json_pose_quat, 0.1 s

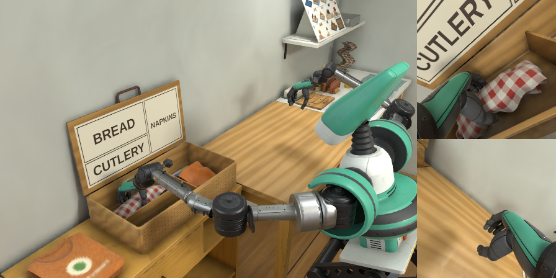R 530 -467 1000, 9 0 -100, 100 2 9, 41, tips 15 19 124, 21 75 125, 4 75 125, -12 75 122, -28 77 109. L 756 355 838, 5 -1 -100, -100 4 -5, 68, tips 15 -3 124, 21 -86 125, 4 -86 125, -13 -85 122, -28 -92 108. Base. Camera -155 1133 1712, 53 -71 -46, -80 -60 0
{"right": {"position": [0.530, -0.467, 1.000], "rotation": [0.034, 0.699, 0.713, 0.032], "gripper": 0.041, "thumb": [0.015, 0.019, 0.124], "index": [0.021, 0.075, 0.125], "middle": [0.004, 0.075, 0.125], "ring": [-0.012, 0.075, 0.122], "little": [-0.028, 0.077, 0.109]}, "left": {"position": [0.756, 0.355, 0.838], "rotation": [0.016, -0.693, 0.721, -0.021], "gripper": 0.068, "thumb": [0.015, -0.003, 0.124], "index": [0.021, -0.086, 0.125], "middle": [0.004, -0.086, 0.125], "ring": [-0.013, -0.085, 0.122], "little": [-0.028, -0.092, 0.108]}, "base": [0.000, 0.000, 0.000]}

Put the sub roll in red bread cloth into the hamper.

{"right": {"ring": [-0.013, 0.075, 0.122]}, "left": {"position": [0.757, 0.355, 0.839], "rotation": [0.016, -0.693, 0.721, -0.022], "gripper": 0.076, "thumb": [0.015, -0.001, 0.124], "index": [0.021, -0.093, 0.125], "middle": [0.004, -0.092, 0.125], "ring": [-0.013, -0.093, 0.122], "little": [-0.028, -0.094, 0.108]}}
